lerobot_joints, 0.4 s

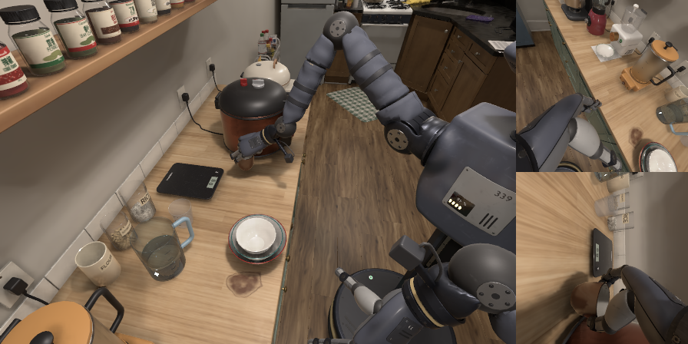R joints -10 131 -46 119 5 -34 96, 363 -641 77, -6 -63 -77, 100 -9 0, 62, tips 15 8 124, 24 84 125, 6 85 125, -10 40 59, -21 40 53. L joints 84 27 -61 105 -115 88 -57, 559 -14 263, 7 -74 -67, -80 -45 40, 96, tips 15 12 123, 21 -106 124, 4 -106 125, -13 -107 122, -28 -104 102. Torso joints 706. Camera 738 80 723, -38 -64 -67, -84 54 -3
{"right_j1.pos": -10.3, "right_j2.pos": 131.5, "right_j3.pos": -46.5, "right_j4.pos": 118.7, "right_j5.pos": 4.5, "right_j6.pos": -33.6, "right_j7.pos": 95.7, "right_grip.pos": 64, "right_thumb_x.pos": 15.4, "right_thumb_y.pos": 7.7, "right_thumb_z.pos": 124.5, "right_index_x.pos": 23.7, "right_index_y.pos": 84.1, "right_index_z.pos": 125.2, "right_middle_x.pos": 6.5, "right_middle_y.pos": 84.8, "right_middle_z.pos": 125.1, "right_ring_x.pos": -9.7, "right_ring_y.pos": 40.2, "right_ring_z.pos": 58.9, "right_little_x.pos": -21.3, "right_little_y.pos": 40.0, "right_little_z.pos": 53.4, "left_j1.pos": 84.5, "left_j2.pos": 26.7, "left_j3.pos": -61.1, "left_j4.pos": 105.0, "left_j5.pos": -115.2, "left_j6.pos": 88.2, "left_j7.pos": -56.7, "left_grip.pos": 100, "left_thumb_x.pos": 15.0, "left_thumb_y.pos": 12.0, "left_thumb_z.pos": 123.1, "left_index_x.pos": 21.1, "left_index_y.pos": -105.6, "left_index_z.pos": 124.2, "left_middle_x.pos": 3.9, "left_middle_y.pos": -106.2, "left_middle_z.pos": 125.3, "left_ring_x.pos": -12.6, "left_ring_y.pos": -106.9, "left_ring_z.pos": 121.5, "left_little_x.pos": -28.2, "left_little_y.pos": -104.4, "left_little_z.pos": 102.2, "t1.pos": 706.0}

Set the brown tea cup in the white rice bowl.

{"right_j1.pos": -3.7, "right_j2.pos": 140.2, "right_j3.pos": -45.8, "right_j4.pos": 122.7, "right_j5.pos": 11.5, "right_j6.pos": -26.8, "right_j7.pos": 89.7, "right_grip.pos": 49, "right_thumb_x.pos": 16.1, "right_thumb_y.pos": 28.7, "right_thumb_z.pos": 122.4, "right_index_x.pos": 22.8, "right_index_y.pos": 74.0, "right_index_z.pos": 124.3, "right_middle_x.pos": 6.3, "right_middle_y.pos": 74.1, "right_middle_z.pos": 123.2, "right_ring_x.pos": -9.7, "right_ring_y.pos": 41.6, "right_ring_z.pos": 56.8, "right_little_x.pos": -21.4, "right_little_y.pos": 41.1, "right_little_z.pos": 51.6, "left_j1.pos": 84.5, "left_j2.pos": 26.6, "left_j3.pos": -61.1, "left_j4.pos": 105.1, "left_j5.pos": -115.3, "left_j6.pos": 88.2, "left_j7.pos": -56.6, "left_grip.pos": 100, "left_thumb_x.pos": 15.0, "left_thumb_y.pos": 12.0, "left_thumb_z.pos": 123.1, "left_index_x.pos": 21.1, "left_index_y.pos": -105.6, "left_index_z.pos": 124.2, "left_middle_x.pos": 3.9, "left_middle_y.pos": -106.2, "left_middle_z.pos": 125.3, "left_ring_x.pos": -12.6, "left_ring_y.pos": -106.9, "left_ring_z.pos": 121.5, "left_little_x.pos": -28.2, "left_little_y.pos": -104.4, "left_little_z.pos": 102.2, "t1.pos": 706.5}
